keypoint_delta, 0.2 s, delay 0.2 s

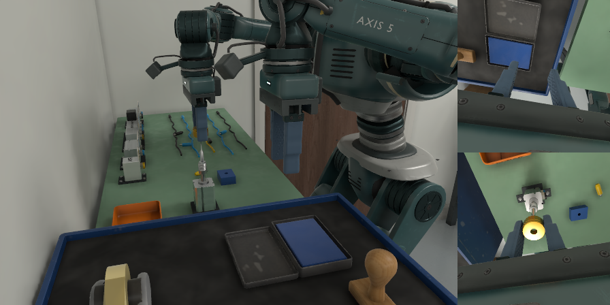R -67 238 718, -1 100 0, -25 0 97, 31. L 73 199 474, -1 100 -6, -16 6 98, 48. Base. Camera 424, -1 37 93, 100 3 0

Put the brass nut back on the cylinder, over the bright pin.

R500501500492499530507499471 L500500498500500501501500501 B500500500
